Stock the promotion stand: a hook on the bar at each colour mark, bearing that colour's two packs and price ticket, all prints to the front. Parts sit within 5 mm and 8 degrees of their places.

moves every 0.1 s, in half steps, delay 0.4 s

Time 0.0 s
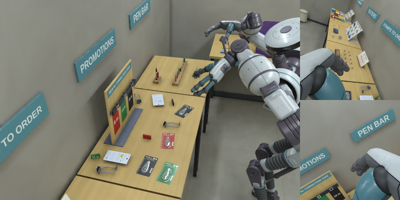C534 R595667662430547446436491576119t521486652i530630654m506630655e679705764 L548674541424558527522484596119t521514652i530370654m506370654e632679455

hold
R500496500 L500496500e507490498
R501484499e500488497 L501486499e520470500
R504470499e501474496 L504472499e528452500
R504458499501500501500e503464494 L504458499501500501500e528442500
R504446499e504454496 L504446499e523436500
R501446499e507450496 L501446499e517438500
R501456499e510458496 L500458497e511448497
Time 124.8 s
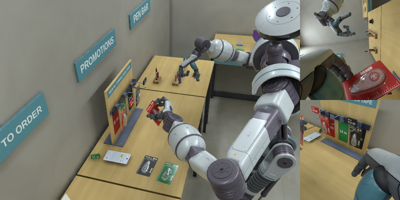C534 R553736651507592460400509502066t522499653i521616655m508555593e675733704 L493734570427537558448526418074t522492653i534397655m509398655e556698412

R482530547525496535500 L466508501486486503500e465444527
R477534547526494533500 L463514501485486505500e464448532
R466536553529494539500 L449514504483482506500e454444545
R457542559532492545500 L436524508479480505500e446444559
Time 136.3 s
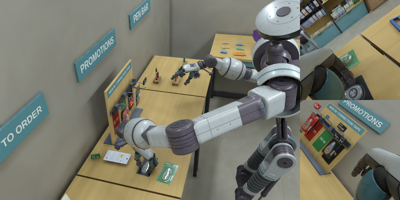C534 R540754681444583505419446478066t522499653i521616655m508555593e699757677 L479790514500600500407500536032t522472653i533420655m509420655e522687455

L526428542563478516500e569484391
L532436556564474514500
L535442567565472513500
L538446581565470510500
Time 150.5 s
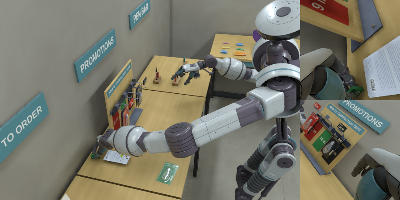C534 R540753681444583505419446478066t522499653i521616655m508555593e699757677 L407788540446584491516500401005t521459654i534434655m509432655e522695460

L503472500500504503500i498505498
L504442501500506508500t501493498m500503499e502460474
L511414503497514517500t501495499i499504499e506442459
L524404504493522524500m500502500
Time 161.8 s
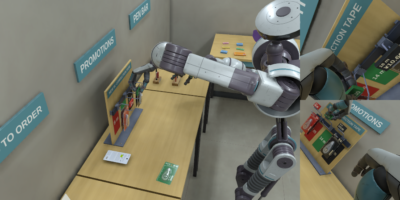C534 R540753681444583505419446478066t522499653i521616655m508555593e699757677 L471720605478588457597515481018t521462654i533423654m509423654e519632516

L547430443538474492500t500510500i500491500m500490500
L545448427545464488500
L541470417546458484500
L535490415545452482500
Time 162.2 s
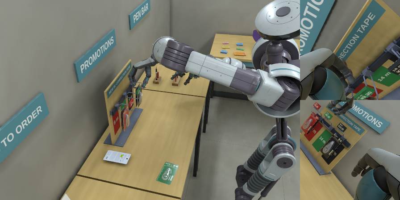C534 R540753681444583505419446478066t522499653i521616655m508555593e699757677 L474708603478590462597517483038t521471654i533412654m509412654e521626509

L532504412541448481500
L531518410536446480500
L530528412534444480500e518534401
L528536410529442481500
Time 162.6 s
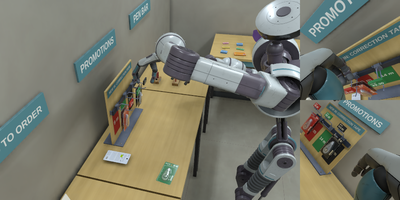C534 R540753681444582505419446478066t522499653i521616655m508555593e699757677 L484697590490599488599511509057t521480654i533404654m509403654e522624486

L527540409525442480500
L525548410522440477500
L522554410519438477500
L523560413515436479500
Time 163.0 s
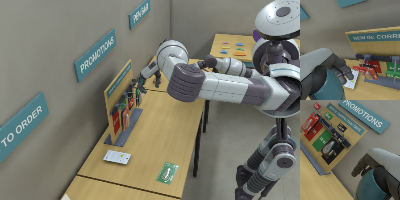C534 R540753681444583505419446478066t522499653i521616655m508555593e699757677 L491700573502599516588490546057t521481654i533403654m509402654e525631463

L523562413511436480500e529540436
L521566418507436479500e527536443
L521568420504436479500e526536450
L520572425498436479500e519536463
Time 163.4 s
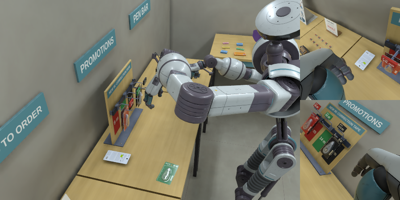C534 R540753681444582505419446478066t522499653i521616655m508555593e699757677 L496709555505593536559468574057t521481654i533403654m509402654e530641444

L517570428493436479500e514532474
L514572433485438478500e503530489
L514570439480440478500e493524504
L512572442473442479500e486522512
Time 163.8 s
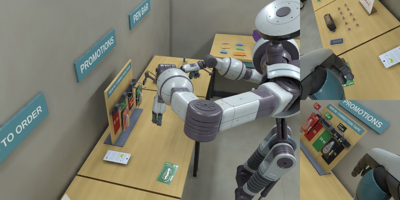C534 R540753681444583505419446478066t522499653i521616655m508555593e699757677 L500723538499590544514457589057t521481654i533403654m509402654e536650431

L512574445471442481500e483524517
L512584445473442482500e486530514
L510592443476442485500e490536507
L509598445476444488500
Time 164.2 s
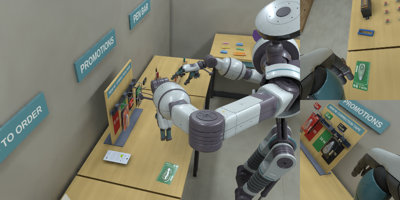C534 R540754680444583505419446478066t522499653i521616655m508555593e699757677 L504738523494593535467465588057t521481654i533403654m509402654e538656428

L509606450479448488500
L506602462483456492500
L505596472487468496500e490540513
L504576482491482497500e492528514
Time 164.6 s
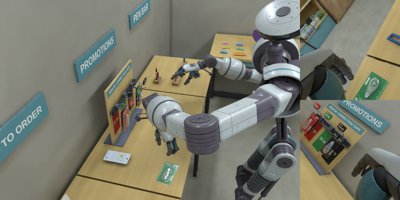C534 R540753681444582505419446478066t522499653i521616655m508555593e699757677 L506755510496599515429487569057t521481654i533403654m509402654e535662430

L503550491
L500524497
hold
hold
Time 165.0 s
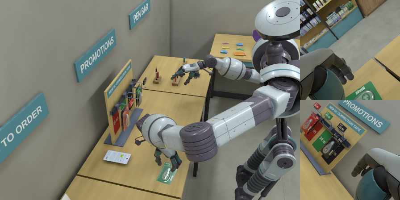C534 R540753680444583505419446478066t522499653i521616655m508555593e699757677 L507777501500600501410500543057t521481654i533403654m509402654e533672432

hold
L497512500t501495500i500501500m500501500
L494526500t501492500i500505500m500505500
L493530499
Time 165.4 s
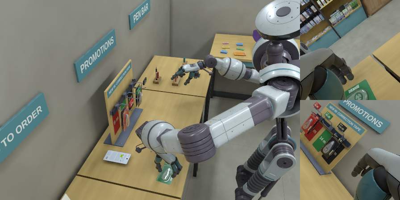C534 R540754681444583505419446478066t522499653i521616655m508555593e699757677 L507784500501600499409501541057t521481654i533403654m509402654e532675434

L493526499t500495500i500504500m500505500
L497520500t500496500i500504500m500505500
L499512501t500496500i500504500m500505500
L500506500t500496500i500504500m500505500
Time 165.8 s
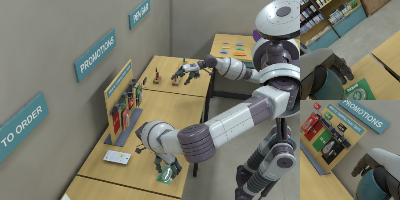C534 R540753681444583505419446478066t522499653i521616655m508555593e699757677 L507787500500600500409501541052t521477654i533405654m509404654e532676435

Lt499496500i500504500m500505500
Lt499495499i500504500m500505500
Lt499494499i500504500m500501500
Lt499499500i500504500m500499500
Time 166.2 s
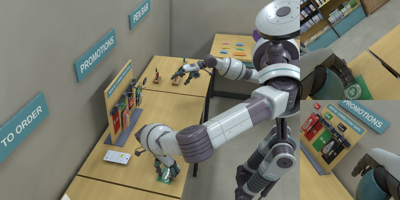C534 R540753681444583505419446478066t522499653i521616655m508555593e699757677 L506790500500600500409500541040t522471654i533411654m509411654e531678436

Lt500498500i501500500m500502500
Lt500494499i500501500m500504499
Lt500491498i500502499
L501502499501500499500
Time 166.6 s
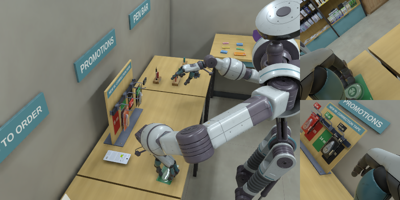C534 R540754681444583505419446478066t522499653i521616655m508555593e699757677 L506790500500600500409500541034t522469654i533416655m509414655e531678436

L503480500504498499500t500491498i499503499m500504499
L503452503510496501500
L502430510523490508500m500505499e539466443
L505424515536484512500
L507426524545476513500
L506430534553470515500
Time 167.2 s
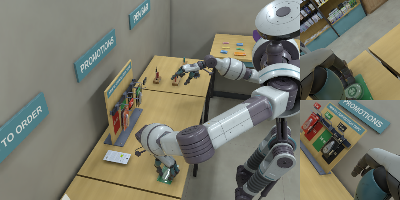C534 R540754681444583505419446478066t522499653i521616655m508555593e699757677 L506789500500600501409500540032t522468653i534416654m509415655e532678434

L508440544558468515500
L508446555560468513500
L507450568558466512500
L507454579557462510500
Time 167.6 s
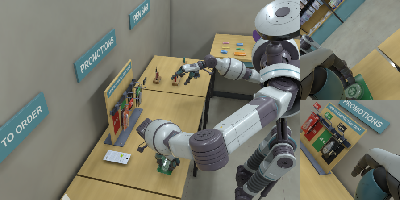C534 R540753681444582505419446478066t522499653i521616655m508555593e699757677 L506774504491597523405484528032t522468653i533416654m509415655e543672420

L507458588555460506500e543508470
L506462595554460505500
L503466603551458502500
L502474610548456499500
